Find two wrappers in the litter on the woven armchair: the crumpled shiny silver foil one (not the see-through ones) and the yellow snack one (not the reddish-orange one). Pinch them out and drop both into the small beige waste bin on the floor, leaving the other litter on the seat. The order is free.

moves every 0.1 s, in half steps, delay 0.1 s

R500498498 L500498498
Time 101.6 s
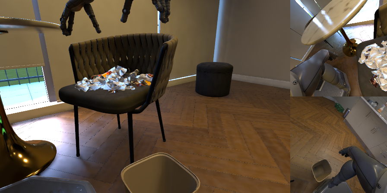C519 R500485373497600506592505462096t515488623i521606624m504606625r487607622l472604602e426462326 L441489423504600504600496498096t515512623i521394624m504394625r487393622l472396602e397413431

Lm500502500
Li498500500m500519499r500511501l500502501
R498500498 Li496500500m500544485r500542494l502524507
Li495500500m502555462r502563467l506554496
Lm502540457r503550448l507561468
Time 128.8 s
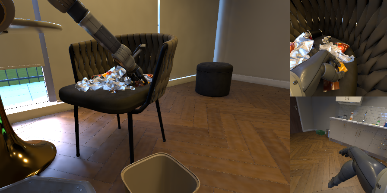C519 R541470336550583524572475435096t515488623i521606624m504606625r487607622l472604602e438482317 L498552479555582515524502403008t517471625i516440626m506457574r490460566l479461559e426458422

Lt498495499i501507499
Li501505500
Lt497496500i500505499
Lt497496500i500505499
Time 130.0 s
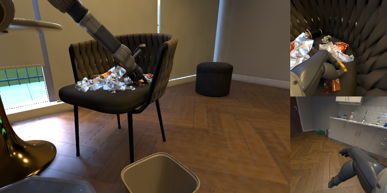C519 R541470336550583524572475435096t515488623i521606624m504606625r487607622l472604602e438482317 L499553478556582515524502403000t518465625i517452625m506456572r490460564l479461557e425458422

Lm500500497r500500497l501500497
L498502498m500500497l500500498
L498494498m500500497r500500497l500500498
L498486498m500500497l500499498
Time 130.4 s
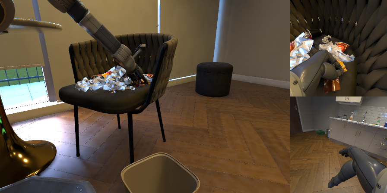C519 R541470336550583524572475435096t515488623i521606624m504606625r487607622l472604602e438482317 L499553478555582515524502403000t518465625i517451625m506456568r490460560l479461554e425458422

L501472496t499482494i503516493m500500497r500499497
L501462494t498487496i501511496m500500497l500499498
L500456490t499489497i502510497
L502454488m500499498r499499499l500499499
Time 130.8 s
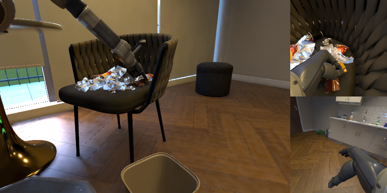C519 R541470336550583524572475435096t515488623i521606624m504606625r487607622l472604602e438482317 L499547477555582515524502403000t517465625i517451625m506456564r490459557l479460552e423454425

L502456488m500499499
L504464489t498488496r499498499l500499500
L501480492
L501494496r500499500
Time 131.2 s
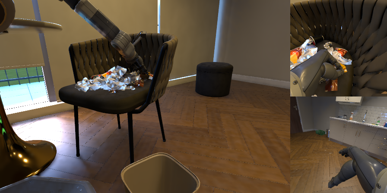C519 R541470336550583524572475435096t515488623i521606624m504606625r487607622l472604602e438482317 L499538475555582515524502403000t518466625i518452625m506455563r490458556l478458551e421447428

hold
hold
hold
hold
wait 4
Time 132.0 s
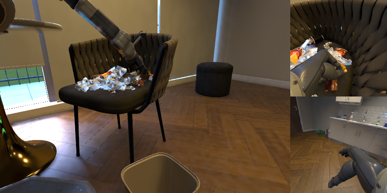C519 R541470336550583524572475435096t515488623i521606624m504606625r487607622l472604602e438482317 L499538475555582515524502403000t518466625i518452624m506455563r490457557l478458551e421447428

hold
hold
L497482485498502500500
L495466469496504499500
L490458454492504499500e481456513
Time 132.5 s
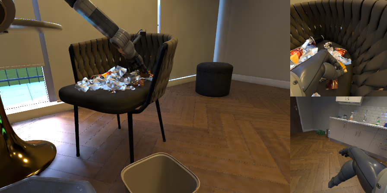C519 R541470336550583524572475435096t515488623i521606624m504606625r487607622l472604602e438482317 L499536473555582514523501403000t518466625i518452624m506455563r490457557l478458551e420445429

L485458436490504498500t498486496i501510496e476454512
L484458420488506498500t498484495i501512495r500500499
L484462406487508496500t499482494i502514494
L487472398487506496500t499481493i503515493
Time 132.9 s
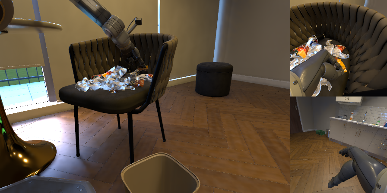C519 R541470336550583524572475435096t515488623i521606624m504606625r487607622l472604602e438482316 L496527457557582505519493402000t517465625i517452624m506455563r490457556l478458551e413436431

L494482395486506498500t499479493i503517492
L502492395486506498500t500478492
L506502394486506500500i504518491
L513514393486506502500t499482494i503516493
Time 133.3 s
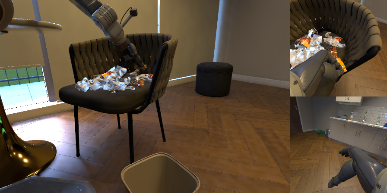C519 R541470336550583524572475435096t515488623i521606624m504606625r487607622l472604602e438482316 L495524434559581494515482403000t518465625i518452625m506455563r490457556l478458551e410434432

L518524398486506502500t499487496i502511495m500499499r500499499l500500499
L522534400487506502500t499489497i502510496r500499500
L523542403489506504500m500500501l501500500
L526548407489508504500t498489497r500500501
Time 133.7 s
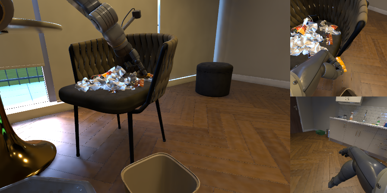C519 R541470336550583524572475435096t515488623i521606624m504606625r487607622l472604602e438482316 L499530411557581484511473404000t518464625i517450625m506455562r490457556l478458550e417441430

L526554411491508505500l500500501
L525560417493506505500
L522564419493506505500
L520568420493508505500t498489496
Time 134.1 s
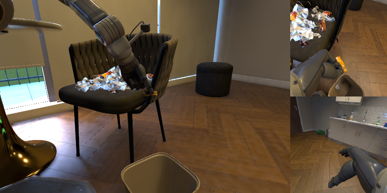C519 R541470336550583524572475435096t515488623i521606624m504606625r487607622l472604602e438482316 L504543392553581475507467406000t518464625i517450625m506455564r490457557l478458551e429453423

L519572424495510505500t499487496i502514495m500500499r500500499
L518576430495508503500t499485495i502515494
L514578431495508503500t499484494i502517493
L511582437497508504500t498481493i501517492
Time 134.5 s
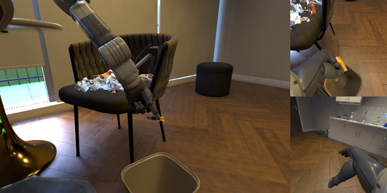C519 R541470336550583524572475435096t515488623i521606624m504606625r487607622l472604602e438482316 L508560375548582468502463407000t519464625i520451625m506455563r490457556l478458551e439465412

L508586441497508504500t498480492i501519491
L505586448498508502500l501500499
L504584456498508502500
L504574468496506501500
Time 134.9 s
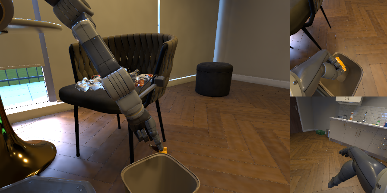C519 R541470336550583524572475435096t515488623i521606624m504606625r487607622l472604602e438482316 L510579362544582464497461408000t517464625i517451625m506455563r490457556l478458551e445476397

L502560478
L500546486498502500500
L499532492
L501516496t499487495i502511495m500500502r500501502l500501501
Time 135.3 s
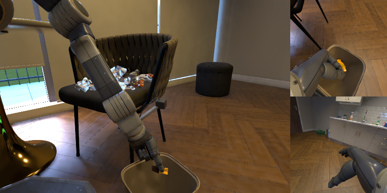C519 R541470336550583524572475435096t515488623i521606624m504606625r487607622l472604602e438482316 L510592358542582461495459409000t517464625i517451625m506455563r490457556l478458551e446482385

Lt498499498i499496499m500500506r500501504l501501503
Lt498507499i498485500m500503509r500502508l501502507
L498498500t498509500i498484500m500501508r500501505l500501505
Lt499509501m500500505l500501503
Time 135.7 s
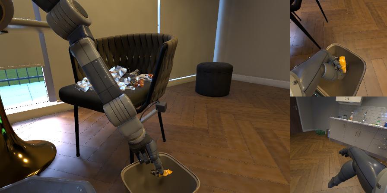C519 R541470336550583524572475435096t515488623i521606624m504606625r487607622l472604602e438482316 L510594358543581461495459409002t515466624i516443625m506457571r490459562l479460556e447483382

Lt500504501i500495501m500500502r500500502l500500502
Lt500501500m500500501
Lr500500502l500500502
hold
